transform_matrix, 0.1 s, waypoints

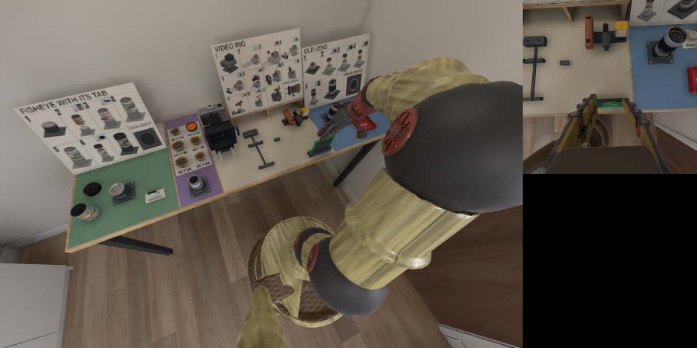R 431 -280 140, 34 2 -94, 5 -100 0, 52. Base. Camera 36 167 714, 46 -16 -87, -33 -94 0
matrix: 0.940 0.054 0.338 0.431 0.049 -0.999 0.021 -0.280 0.339 -0.003 -0.941 0.140; gripper: 0.052
base: 0.000 0.000 0.000

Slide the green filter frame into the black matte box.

matrix: 0.939 0.054 0.340 0.432 0.050 -0.999 0.020 -0.280 0.341 -0.002 -0.940 0.135
